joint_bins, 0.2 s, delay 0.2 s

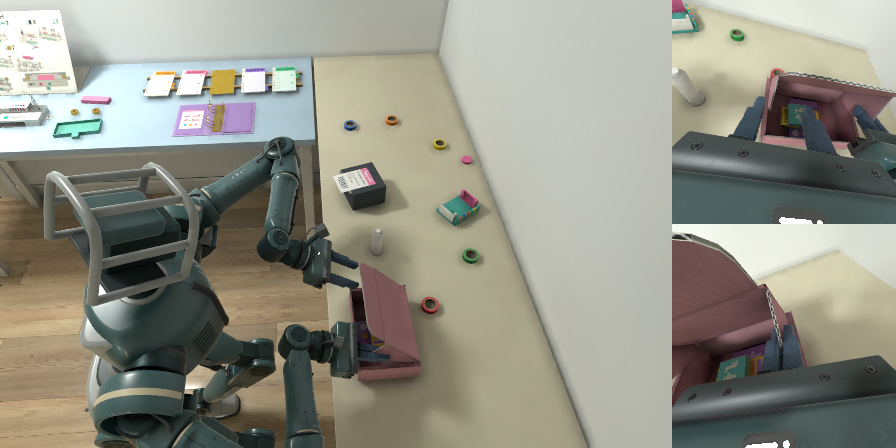R joints 89 33 -98 127 -165 94 102, 513 -94 103, 94 -5 -35, -7 -100 -6, 2. L joints 100 39 -87 136 -137 91 92, 459 86 163, 85 -10 -52, -10 -99 3, 48. Torso joints 245. Base. Camera 373 -520 1090, 5 64 -77, 100 -8 0

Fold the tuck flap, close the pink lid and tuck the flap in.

128 128 128 128 128 128 128 0 134 135 141 112 165 107 84 153 128 128 128 128
